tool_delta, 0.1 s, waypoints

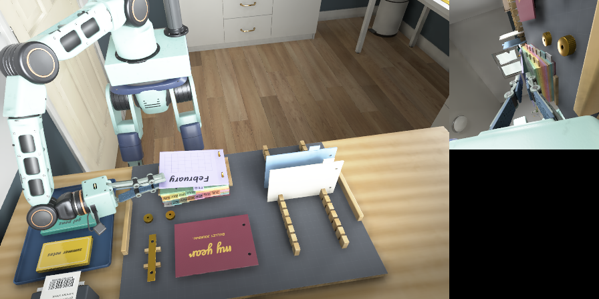R -212 655 518, 92 10 39, -11 99 -1, 11. Base. Camera 745, -3 72 69, 100 5 0

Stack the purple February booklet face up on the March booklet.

R500500489500502499499 B500500500
